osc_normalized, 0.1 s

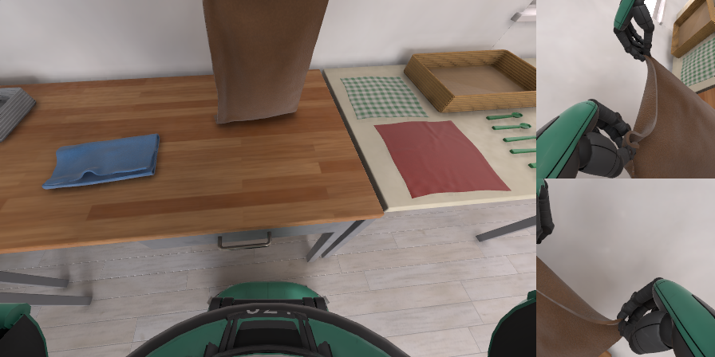R 663 -119 1182, 46 17 -87, 83 27 49, 0, tips 14 48 121, 20 60 126, 4 51 122, -13 52 122, -27 54 109. L 639 86 1176, 50 -1 -87, -57 75 -33, 0, tips 17 -44 122, 22 -60 125, 4 -58 125, -13 -54 122, -27 -55 110. Base. Head 0 49. Camera 138 0 1266, 55 0 -84, 0 -100 0

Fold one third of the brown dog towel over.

[-0.042, -0.001, -0.041, 0.003, 0.016, 0.011, 1.00, 0.000, 0.000, 0.000, 0.000, 0.000, 0.000, 0.000, 0.000, 0.000, 0.000, 0.000, 0.000, 0.000, 0.000, 0.000, -0.039, -0.010, -0.036, -0.006, 0.011, 0.018, 1.00, 0.000, 0.000, 0.000, 0.000, 0.000, 0.000, 0.000, 0.000, 0.000, 0.000, 0.000, 0.000, 0.000, 0.000, 0.000, 0.000, 0.000, 0.000, 0.000, 0.000]
